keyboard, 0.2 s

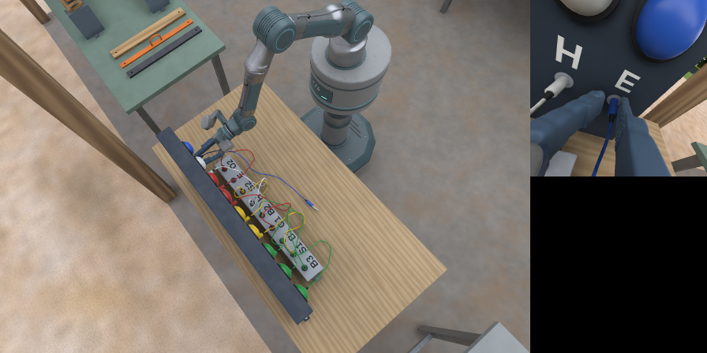R -389 1234 568, -81 35 -47, -55 -21 81, 23. Base. Camera 1382, -9 93 36, 100 9 0

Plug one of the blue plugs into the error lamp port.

> d9 r5 w7
